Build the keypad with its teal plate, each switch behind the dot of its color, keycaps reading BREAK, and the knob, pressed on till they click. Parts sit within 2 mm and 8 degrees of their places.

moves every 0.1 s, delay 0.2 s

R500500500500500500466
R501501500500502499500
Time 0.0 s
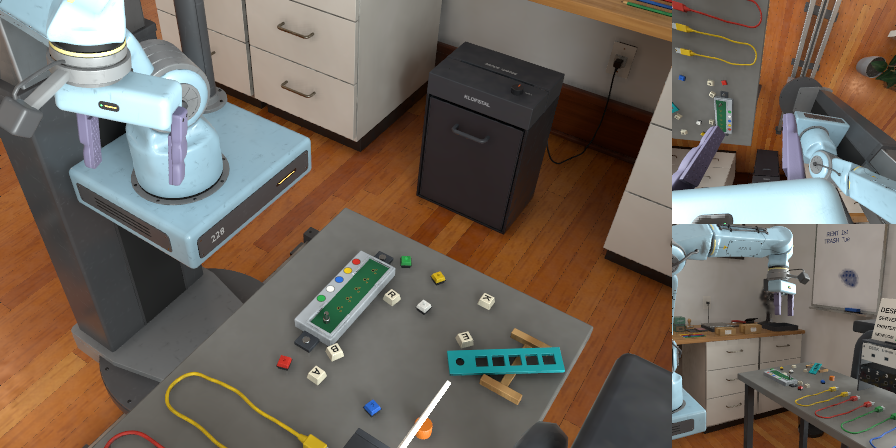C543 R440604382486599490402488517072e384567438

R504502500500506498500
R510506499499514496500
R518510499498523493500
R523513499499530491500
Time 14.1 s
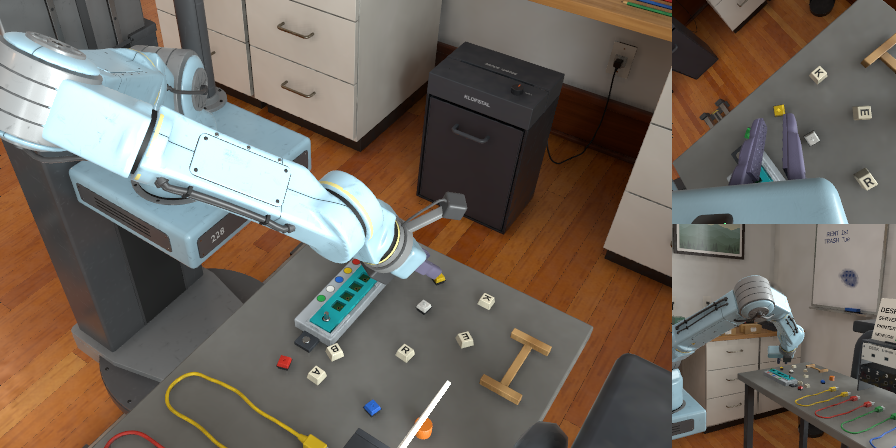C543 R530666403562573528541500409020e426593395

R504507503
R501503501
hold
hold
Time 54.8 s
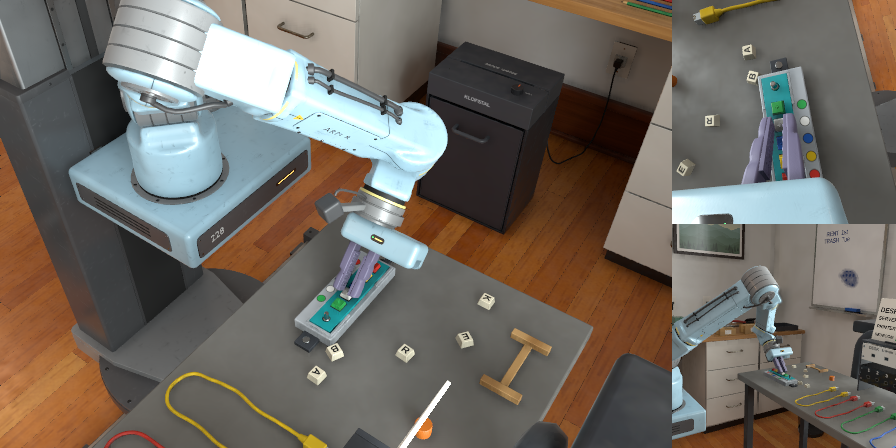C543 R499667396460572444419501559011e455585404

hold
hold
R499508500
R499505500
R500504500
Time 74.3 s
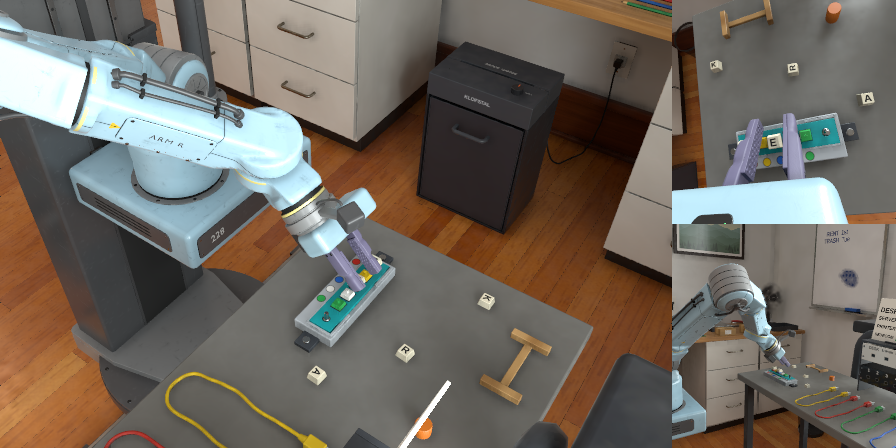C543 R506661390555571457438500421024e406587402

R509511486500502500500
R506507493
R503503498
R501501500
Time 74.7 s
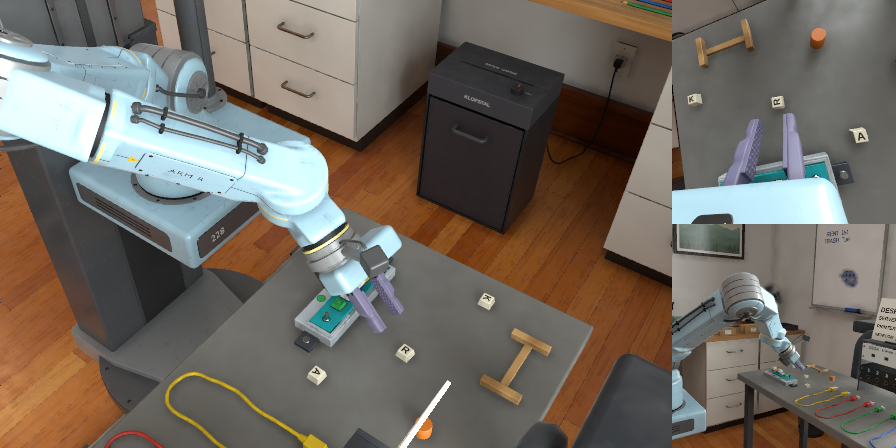C543 R512665378552572454434500425024e412591398

hold
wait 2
R504505496
R508510493
R511513491
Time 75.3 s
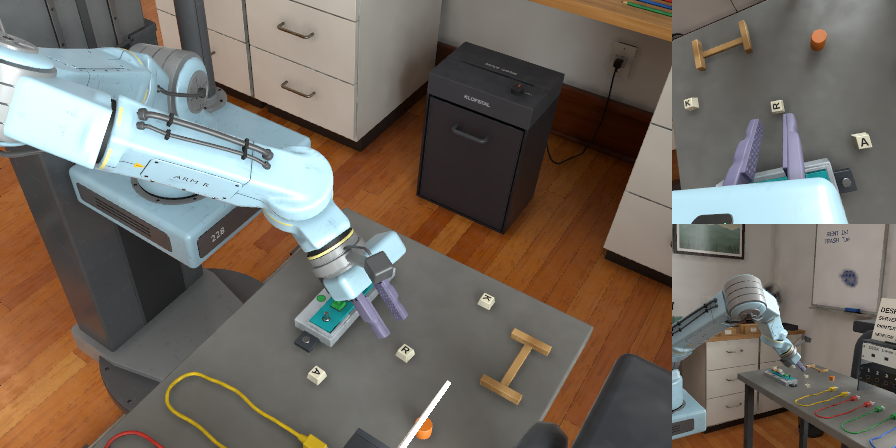C543 R513666378552572454434500425024e413592397

R511514493
R508511495
R504507497
hold
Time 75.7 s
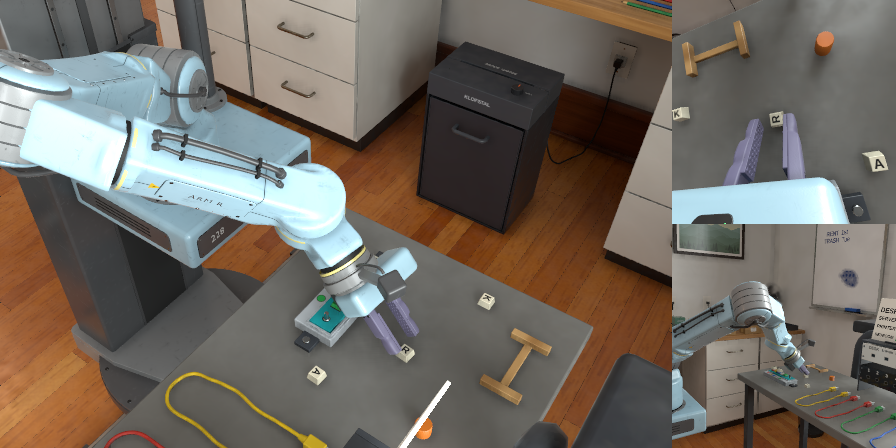C543 R516670375552572454434500425024e418597393

R501501500
R500500500500500500484
R500500500
hold
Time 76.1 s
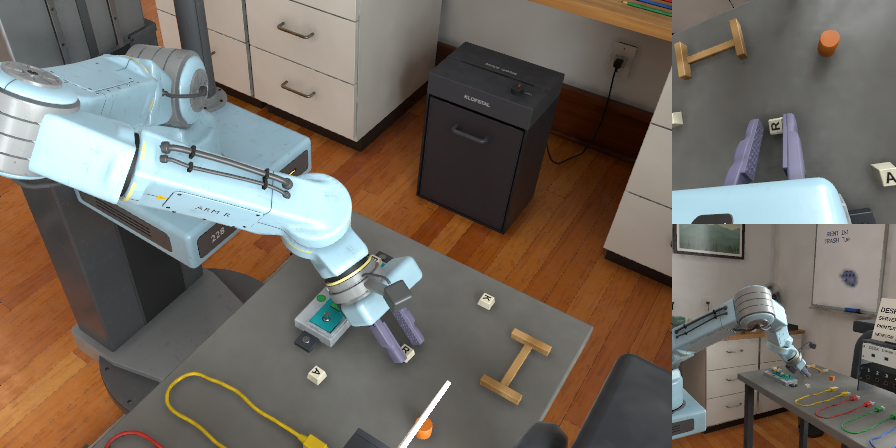C543 R518672373552572454434500425024e419599392

hold
hold
hold
hold
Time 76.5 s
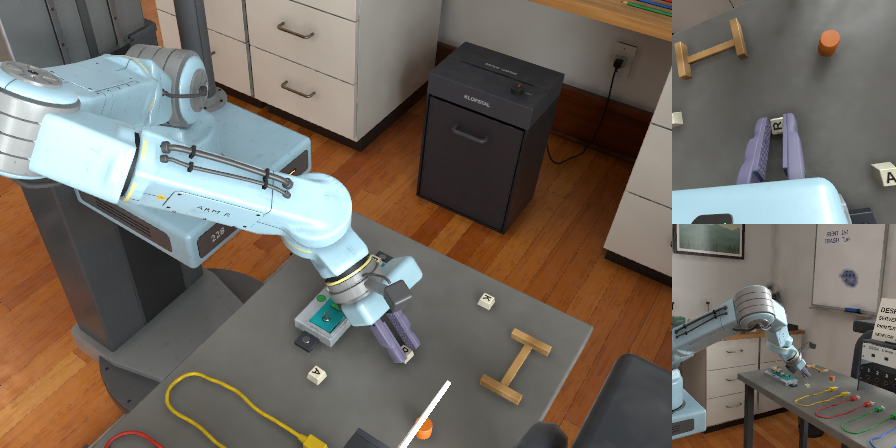C543 R518672373552572454434500425016e419599392

hold
R500497500
R500492501
R498482503502504501500
R496476506505509502500
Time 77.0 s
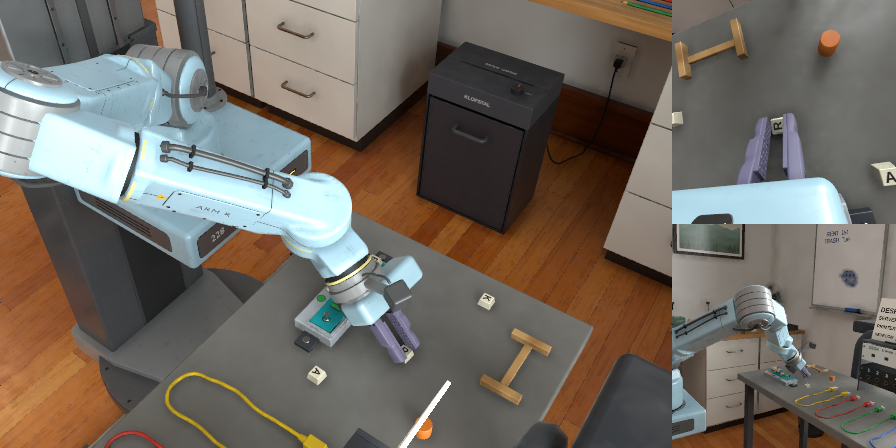C543 R518672374552572454434500425015e419598392

R493477513508519504500
R491483518510527505500
R490489522509532506500e527476516
R489494523507533506500
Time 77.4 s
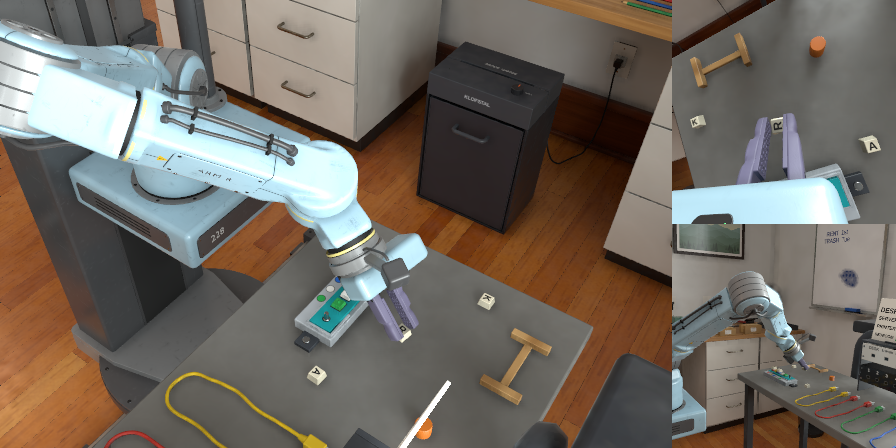C543 R516663376543576452423503436015e421588398

R490498524504534505500
R489500524501534505500
R490501523499534505500
R490500523496534504500
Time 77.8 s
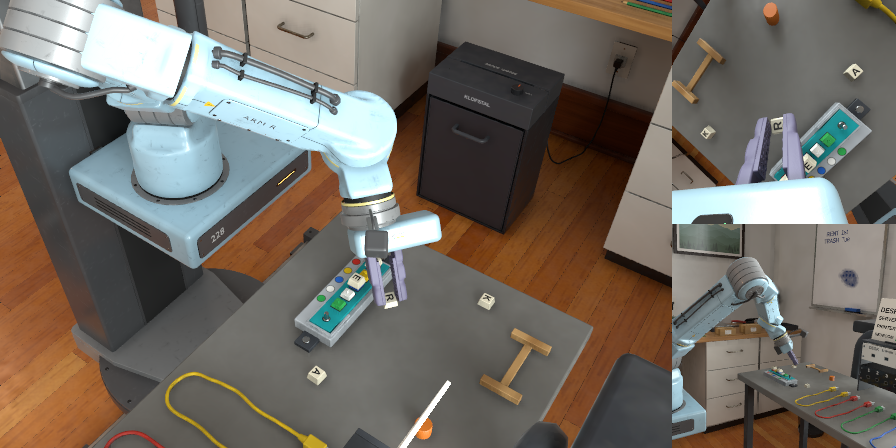C543 R512660385517583447404502473015e434579405

R491501524492533504500
R491502524490532504500
R493503521490528503500
R494504516491521502500
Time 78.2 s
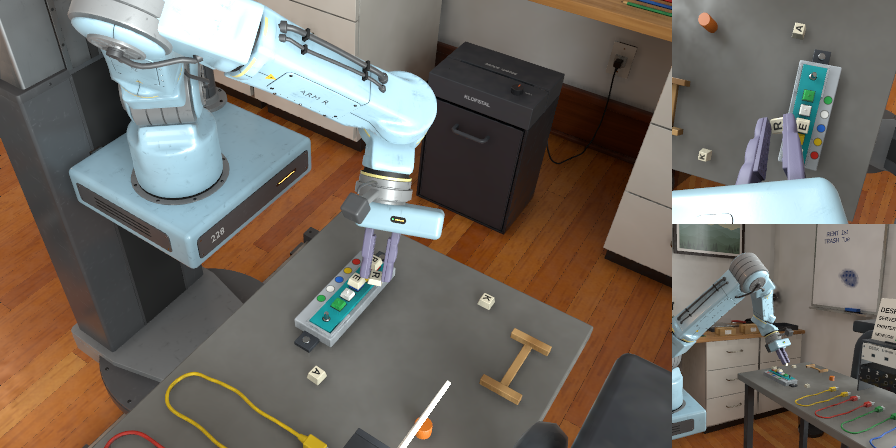C543 R507660396481581444404497529015e450575411

R496507510494512502500
R499508504497505501500
R499505500
hold
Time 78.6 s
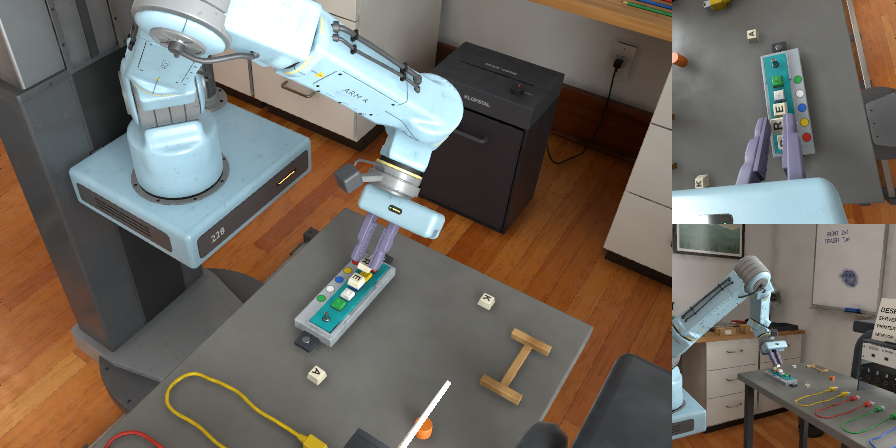C543 R505662404460572444418500558015e462577414

R500501500
hold
hold
hold
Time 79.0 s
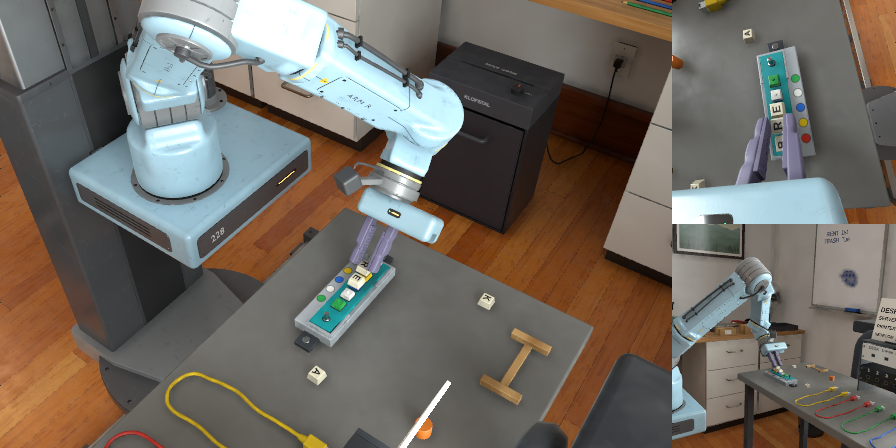C543 R505663404459572444419500559015e463578413

R500502500
R500503500
R500504500
R500504500
R500504500
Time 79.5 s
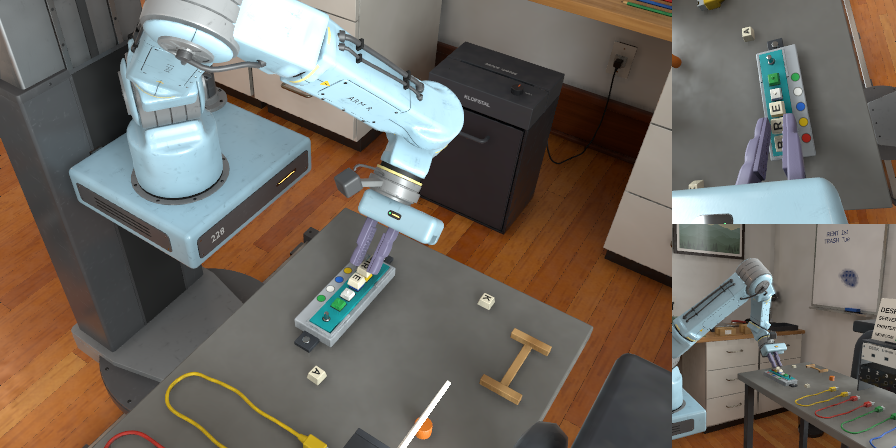C543 R505664404459572444419500559015e464578413

R500505500
R500507500
R500508500
R500509500
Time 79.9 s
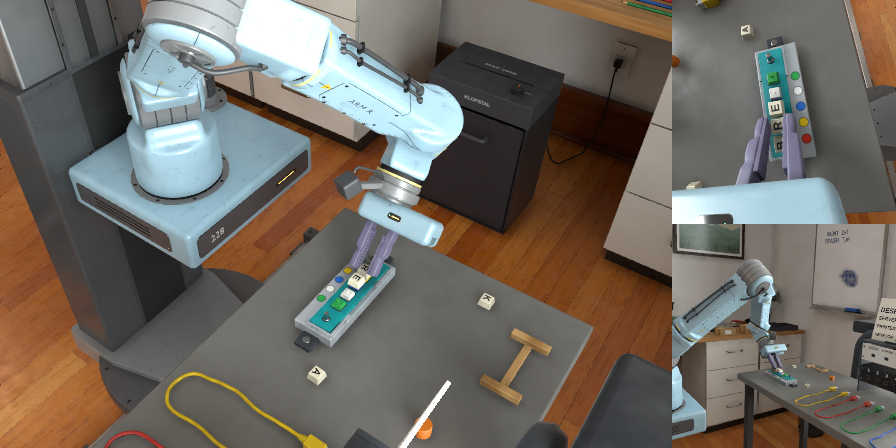C543 R505665404459572443419501559015e464579412

R500511500
hold
hold
R500508499e497507492
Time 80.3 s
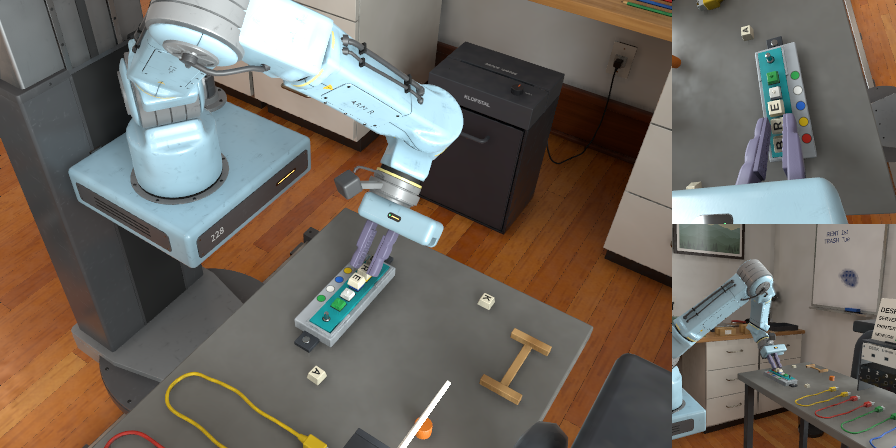C543 R505665404459571442419502559015e465579413

R500505500
R500504500
R500502500
R500501500
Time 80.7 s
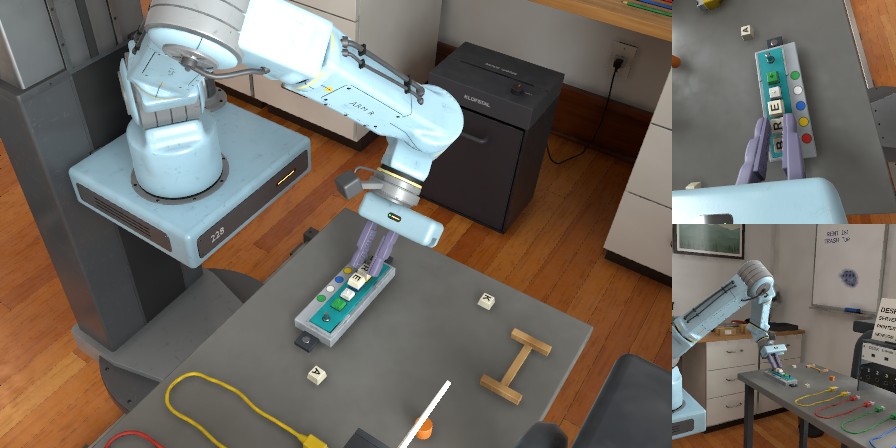C543 R505665404459571443419501559015e465580412

hold
R500500500
R500500500501500500510
R500500500500500500507
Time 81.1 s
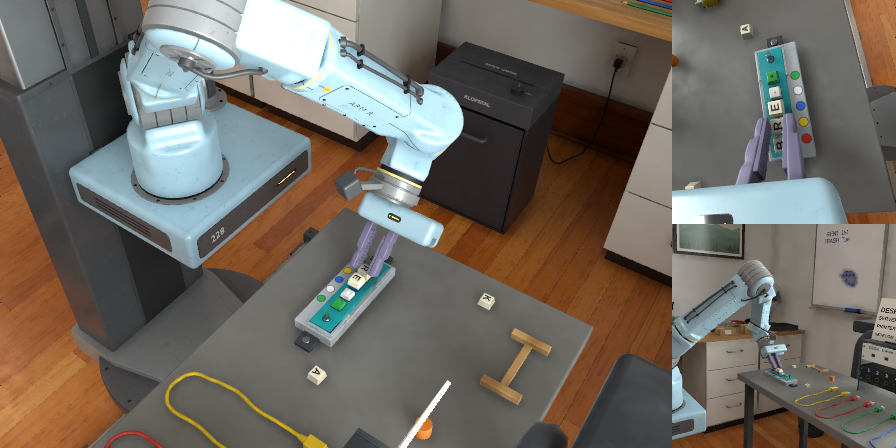C543 R505665404459572444419500559015e464580412

hold
hold
hold
hold
R500496500
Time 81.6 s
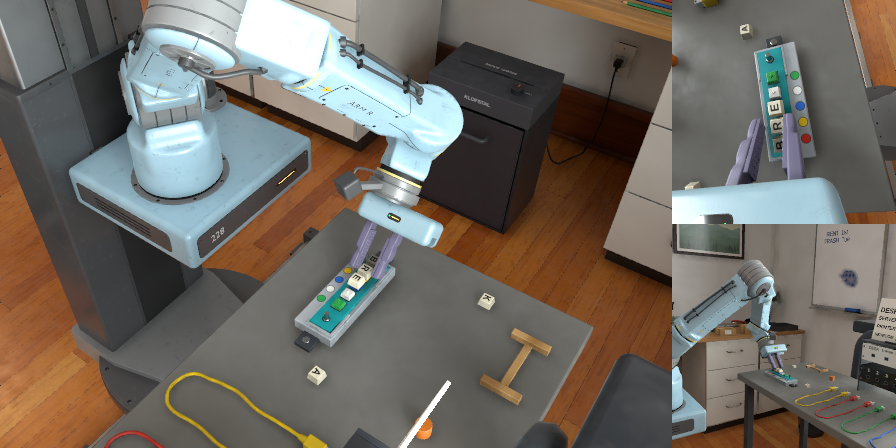C543 R505665404459572444419500559022e464580412

R501492501
R509488501
R520486501
R535490502
R546496503500500501500
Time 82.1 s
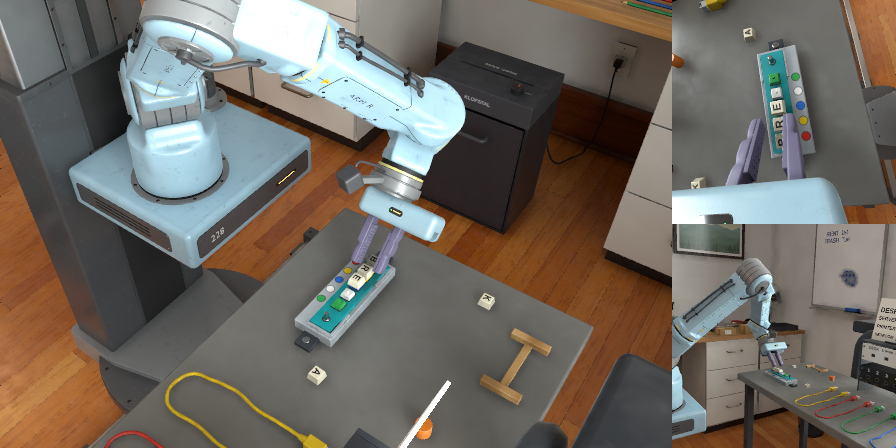C543 R506662404459572444419500559022e464578413

R553499503e538522504
R553500503e538528500
R552502502e537529502
R550503502499500500500e537531504
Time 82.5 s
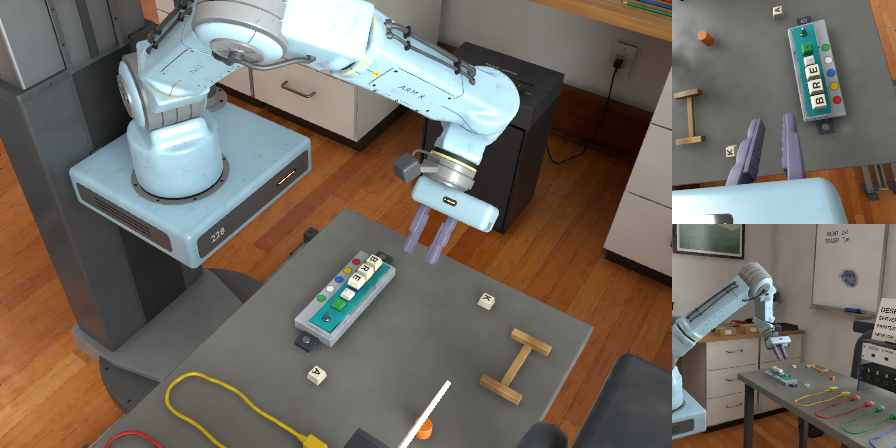C543 R525659405459572444419500559022e477582417

R539510498e529537496
R527516494e519541488
R513515493e509529489
R502509495e501512493
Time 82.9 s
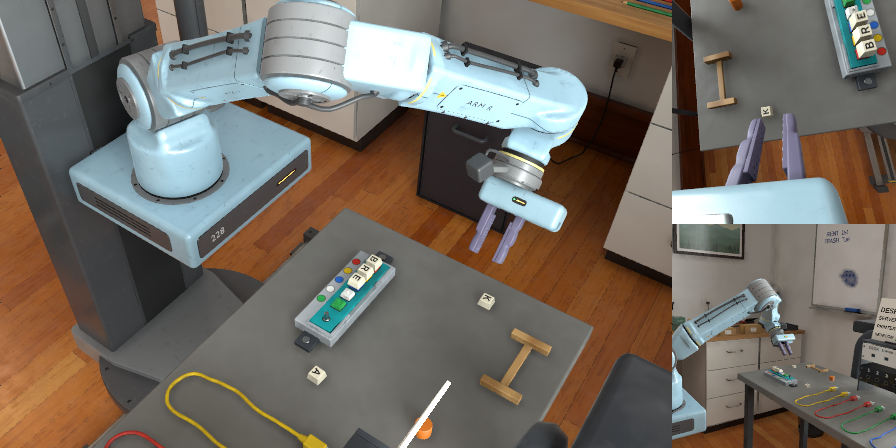C543 R545661406458571444419500559022e492596417

R498503497
R499502498
hold
hold
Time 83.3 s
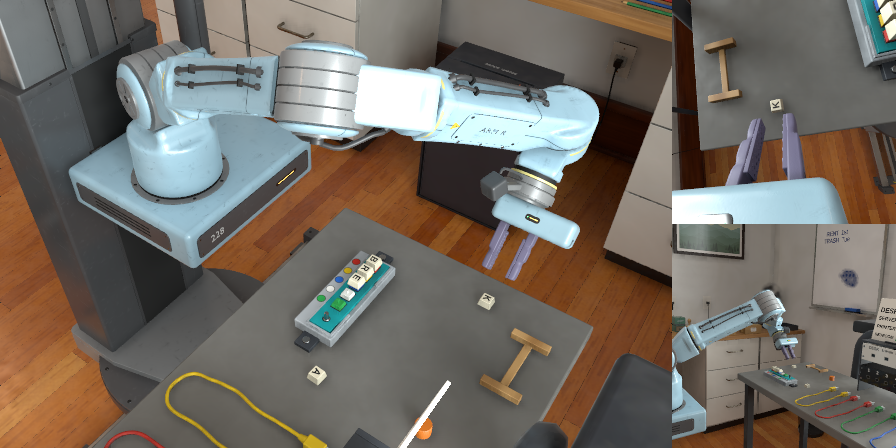C543 R548665403459571443419500559022e494604413

hold
R496504496
R493509491
R492513487
R493514488
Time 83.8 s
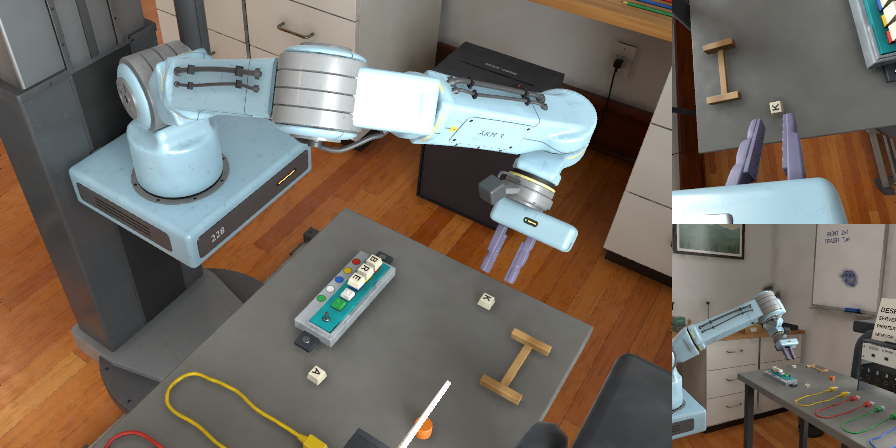C543 R547666402459571443419500559022e493604413

R495511492
R498507495
R500503498500499500500
hold
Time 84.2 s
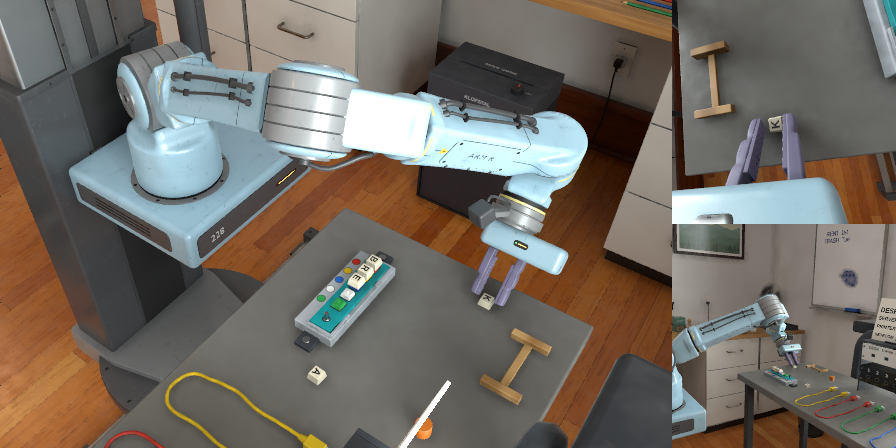C543 R544671398459571443419500559022e491608409

hold
R500500500500500500486
hold
hold
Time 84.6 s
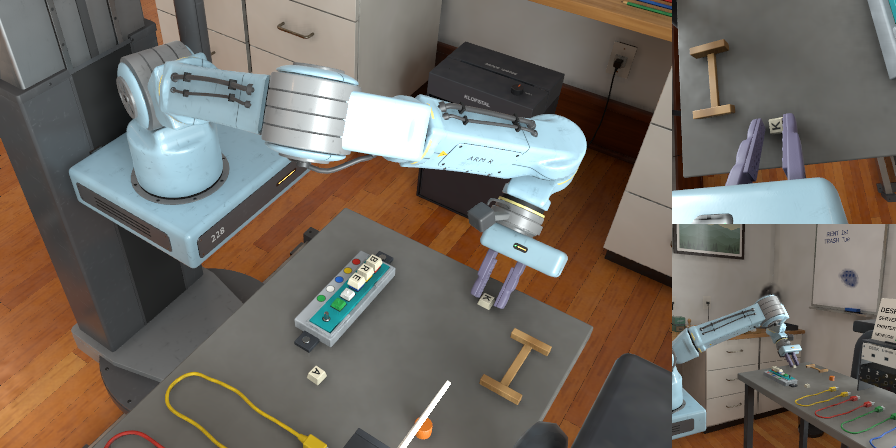C543 R544672397459571443419500558022e491608409

hold
hold
hold
hold
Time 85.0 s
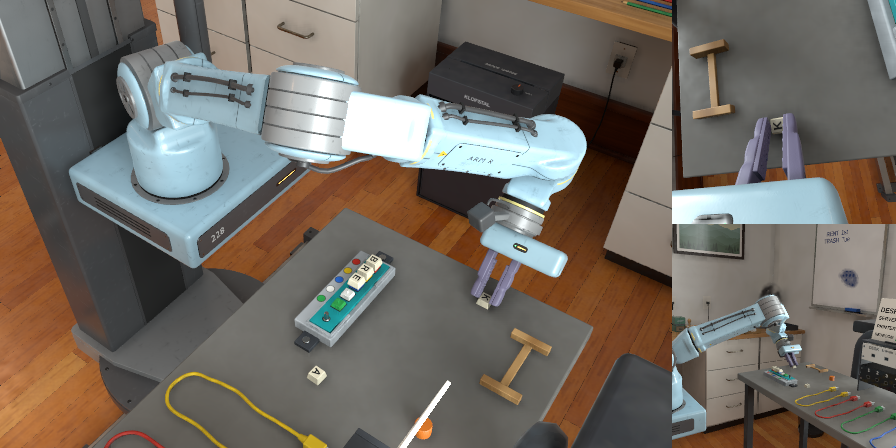C543 R544672397459571443419500558015e491608409

hold
R500495500
R499490500
R494480499
R485473498e483480498
R468475496e469478490
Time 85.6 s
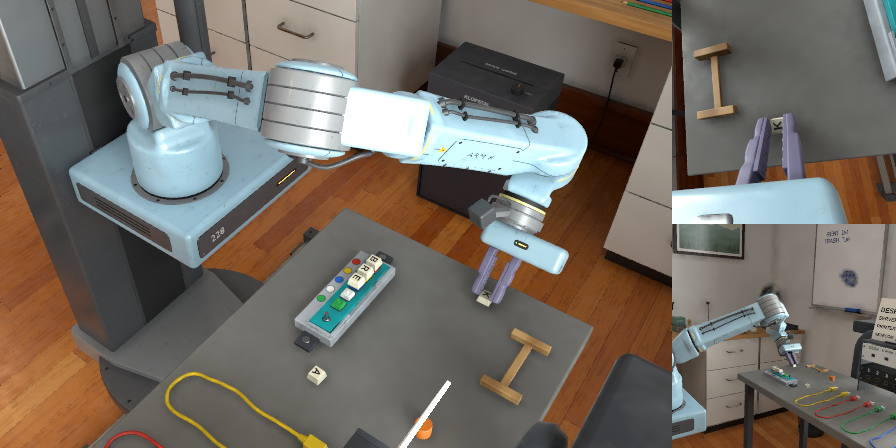C543 R544670397459571443419500558015e490606409

R454485494e458480484
R447493493e454485482
R444497493e451488482
R443500493e450490483
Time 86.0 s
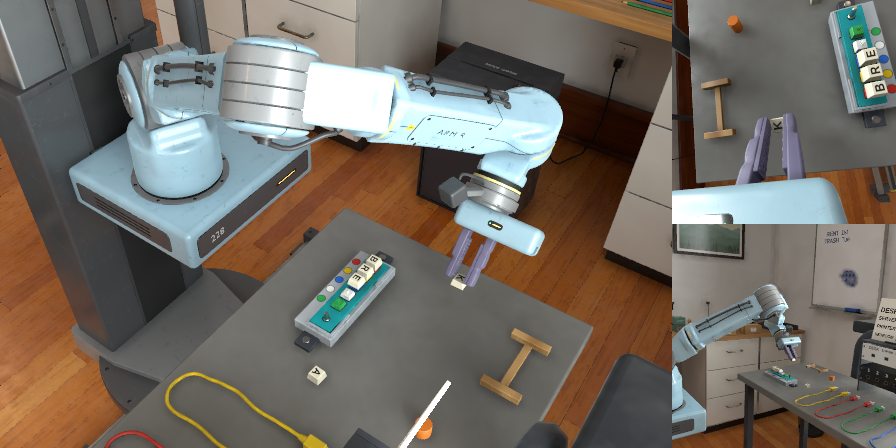C543 R532661396459571443419500558015e478598405

R445501493e451492486
R450503494e456495489
R458505495500501500500e463498492
R477507497e480502494
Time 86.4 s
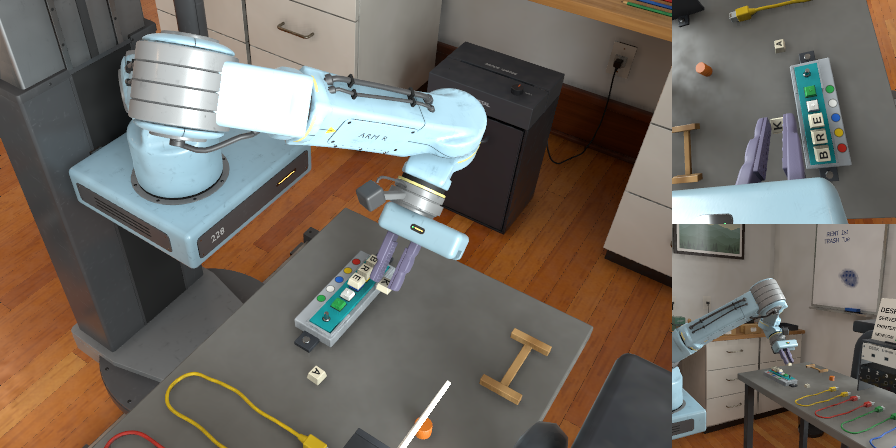C543 R508660393459571443419500558015e457593398

R491508499
R499506500
hold
hold
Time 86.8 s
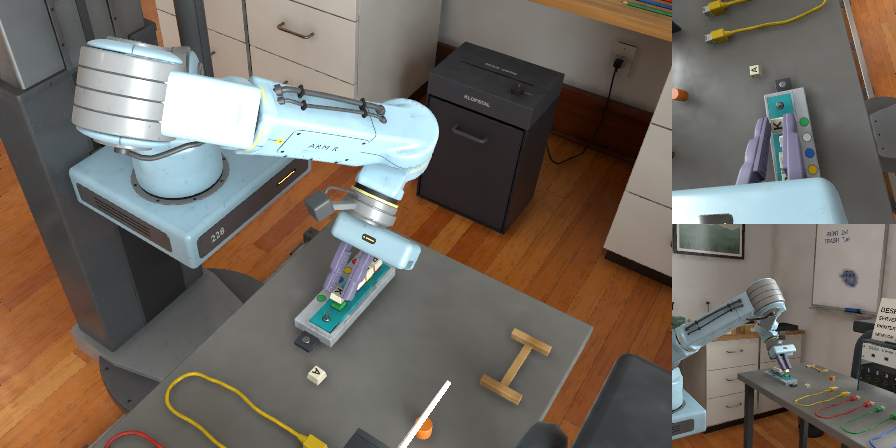C543 R496663392459571443419500559015e447594396

hold
hold
R500502500
R500503501
R500504501
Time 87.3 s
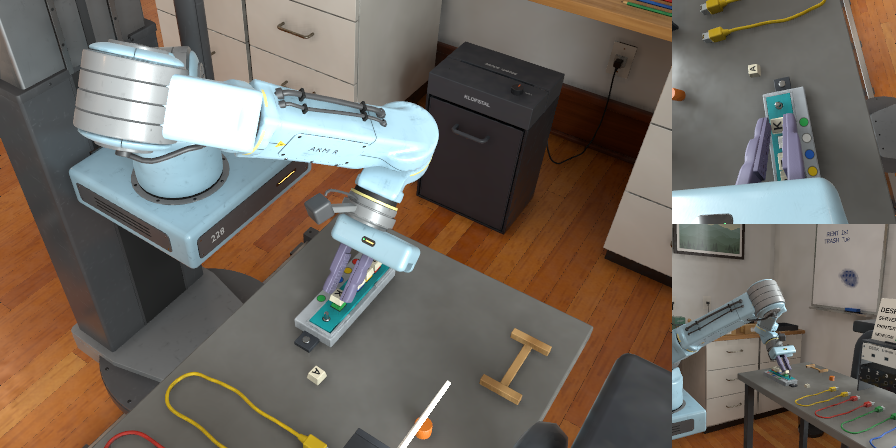C543 R496663392459571443419500559015e447594396

R500504500
R500505499
R500505500
R500507500
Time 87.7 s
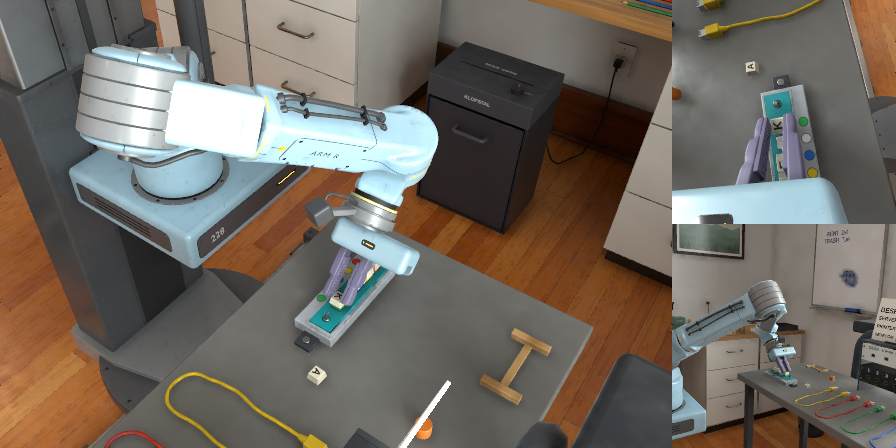C543 R496665392459571443419500559015e448595395

R500508500
R500509500
R500511500
hold
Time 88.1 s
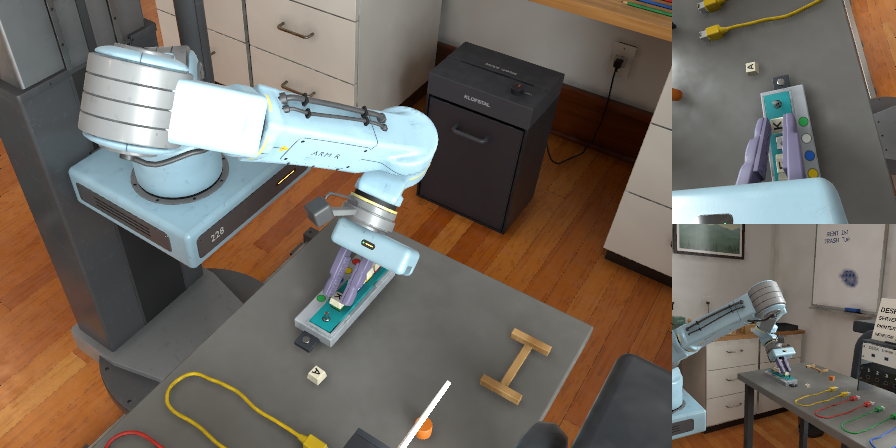C543 R496665392459570442419501559015e448595395

hold
R500508500
R500505500
R500504500
R500502500
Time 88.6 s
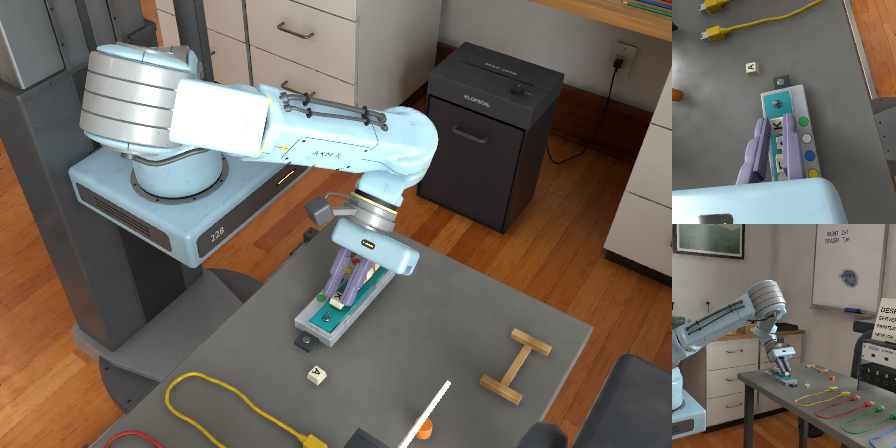C543 R496665392458570442419501559015e449595395

hold
R500501500
R500500500
R500500500501500500510
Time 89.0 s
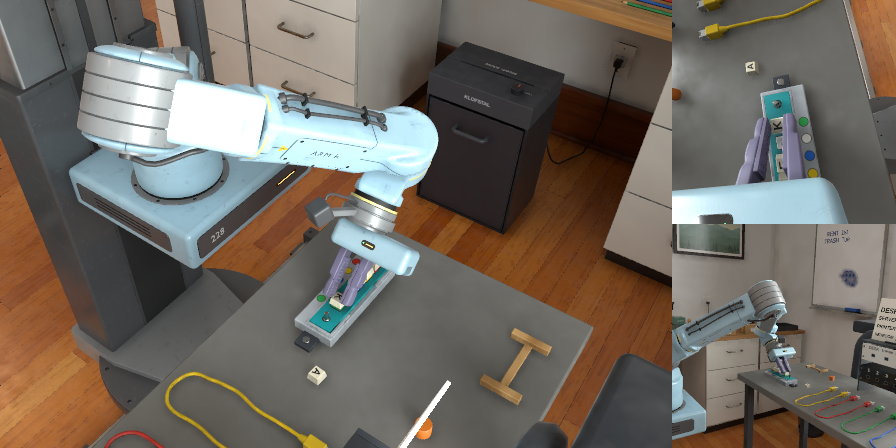C543 R496665392459571443419500559015e448595395

R500500501500500500507
hold
hold
hold
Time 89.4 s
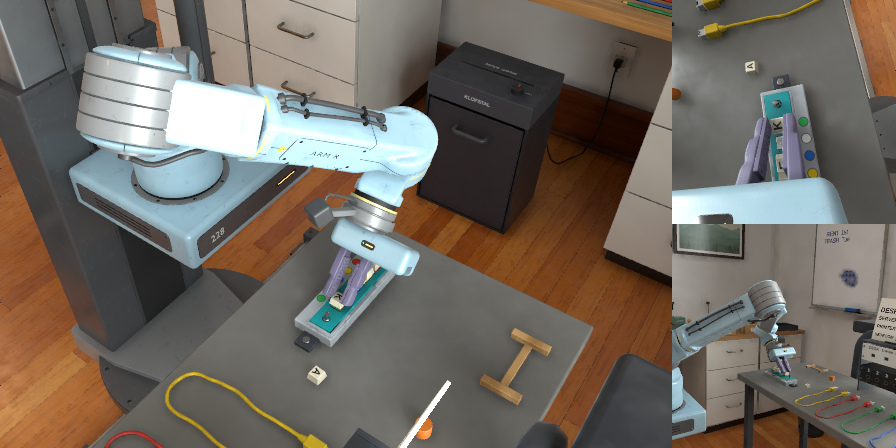C543 R496665392459571443419500559015e448595395

R500500500
hold
hold
hold
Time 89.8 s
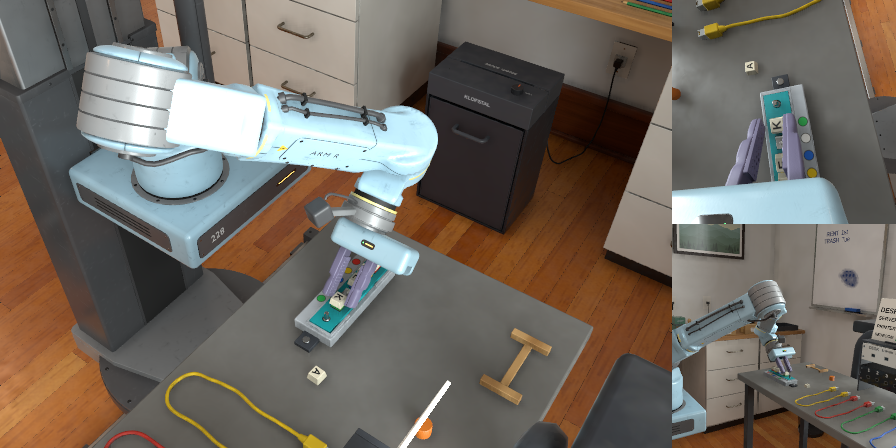C543 R496665392459571443419500559022e448595395

R500497500
R499494499
R499492494
R499491486501501499500
R498495473502502499500e486503496
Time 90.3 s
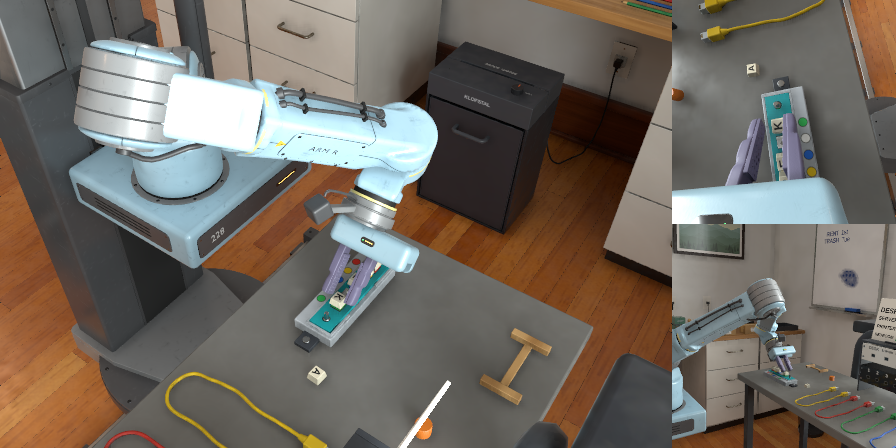C543 R496663392459571443419500559022e447594396

R497500464501503499500e486508493
R495506467501502499500
R494508476
R495508486500501500500
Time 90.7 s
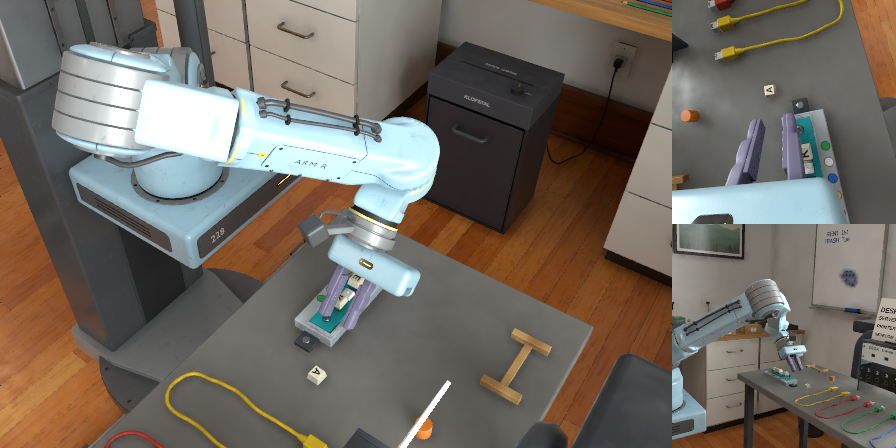C543 R495662380458573446421500561022e442594395

R497506493
hold
R499501499
R500501500
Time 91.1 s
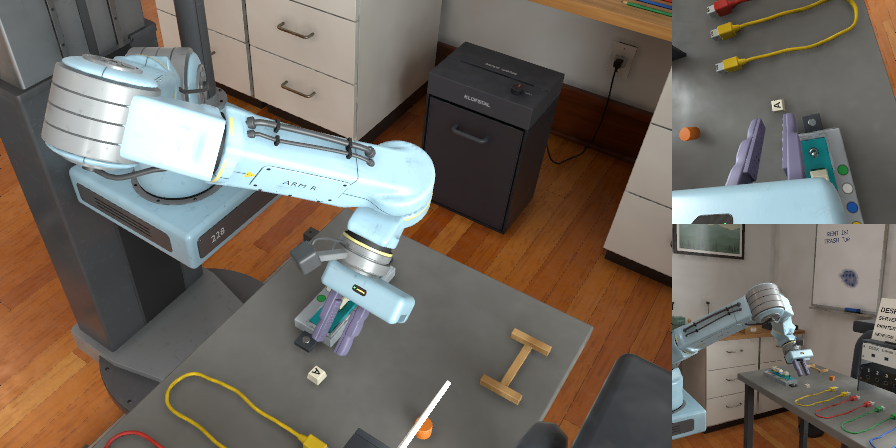C543 R493665374457573446422500562022e440597393

hold
hold
hold
R497505496
R494510492
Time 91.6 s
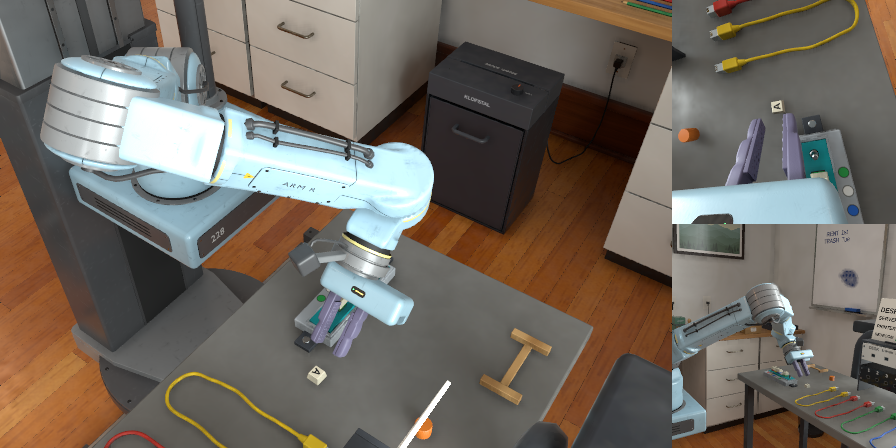C543 R493665374457573446422500562022e439597393

R492513489500501500500
R492513490
R494511493
R497507496
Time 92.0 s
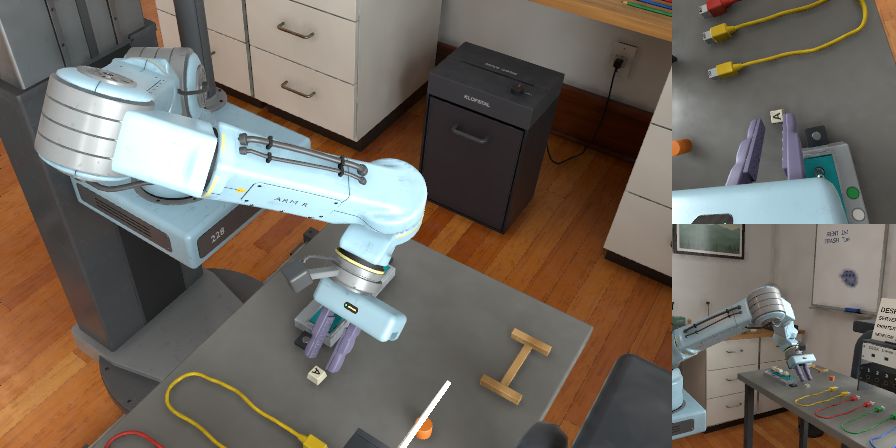C543 R490669371457573447422500563022e438599391

R500503499
hold
R500500500
R500500500500500500486
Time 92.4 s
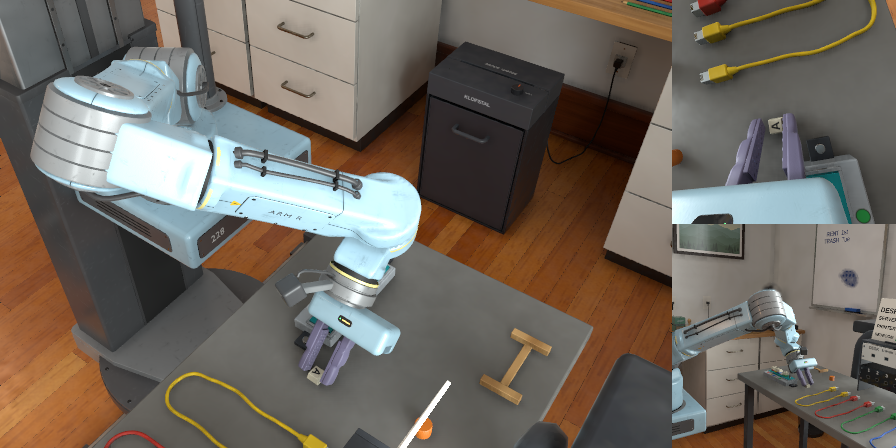C543 R489672369457573447422500563022e437601390

hold
hold
hold
hold
hold
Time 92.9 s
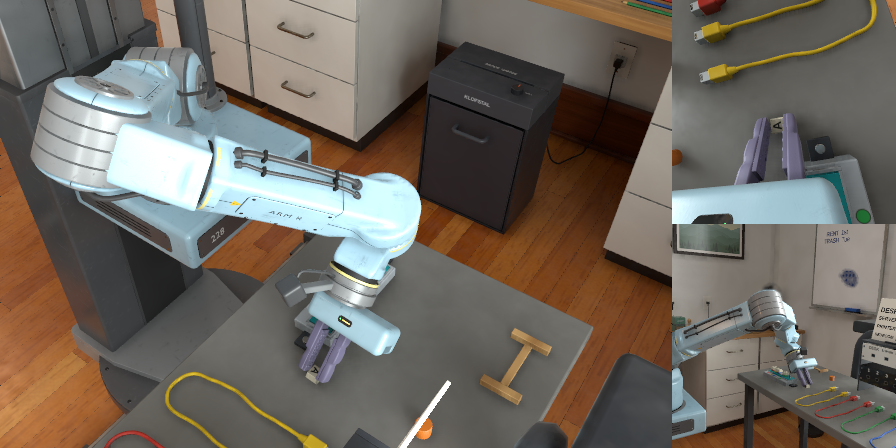C543 R489672369457573447422500563016e437602390

hold
hold
R500497500
R500492500
R501483502e497491504
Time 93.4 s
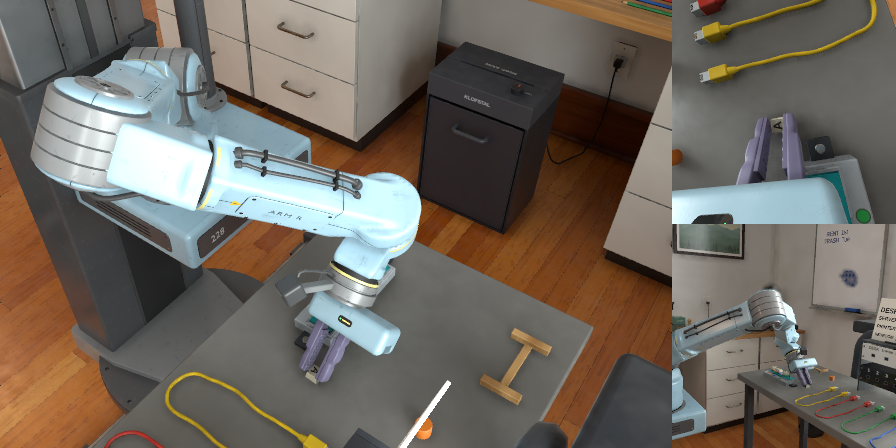C543 R489672369457573447422500563015e437601390

R503476507e498487507
R508476521500499500500
R513480535500498500500
R516488544500497500500
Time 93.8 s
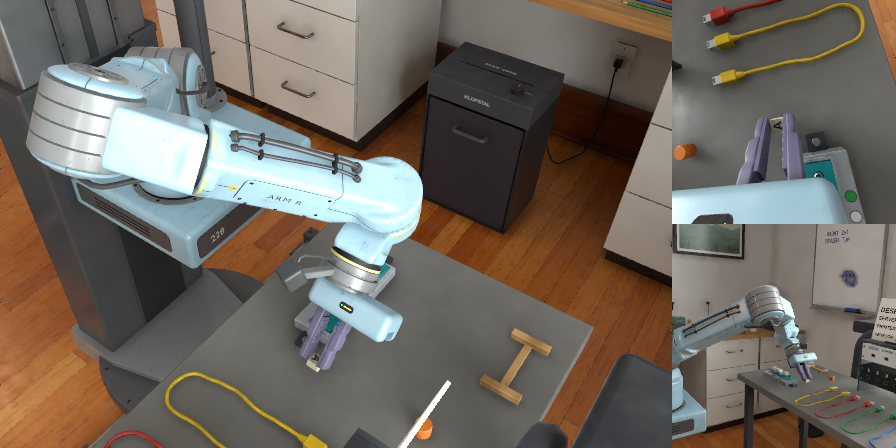C543 R489665370457573447422500563015e436598392

R516497544e523496505
R515503539500498500500e524502502
R511506530e520505500
R506507517501499500500
